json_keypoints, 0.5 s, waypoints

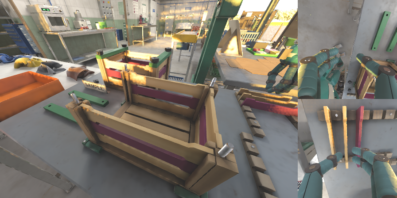R 479 -514 92, -9 6 -99, -89 45 11, 20, tips 0 -19 145, 12 18 146, -12 18 147. L 299 329 252, 0 0 -100, 93 -36 0, 39, tips 0 29 145, 12 -27 146, -12 -28 147. Base. Head -5 38. Camera 194 -8 294, 78 -7 -62, -9 -100 0
{"right": {"points": [490.2, -521.6, 210.8, 497.0, -523.2, 89.4, 461.2, -505.1, 93.8], "thumb": [0.0, -19.4, 145.0], "index": [11.5, 18.0, 146.4], "middle": [-11.5, 18.0, 146.7]}, "left": {"points": [298.4, 328.7, 371.9, 326.5, 318.0, 252.0, 271.1, 339.7, 251.8], "thumb": [0.0, 29.0, 145.1], "index": [11.5, -27.5, 146.2], "middle": [-11.5, -27.6, 146.8]}, "base": [0.0, 0.0, 0.000], "head": [-0.088, 0.664]}

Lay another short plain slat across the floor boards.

{"right": {"points": [487.3, -521.4, 189.6, 494.5, -523.1, 68.1, 458.6, -505.0, 72.4], "thumb": [0.0, -18.7, 145.0], "index": [11.5, 18.1, 146.3], "middle": [-11.5, 18.4, 146.7]}, "left": {"points": [298.2, 328.0, 371.8, 326.4, 317.4, 251.9, 271.1, 339.6, 251.8], "thumb": [0.0, 29.1, 145.1], "index": [11.5, -27.6, 146.2], "middle": [-11.5, -27.7, 146.7]}, "base": [-0.1, -0.1, 0.000], "head": [-0.071, 0.661]}
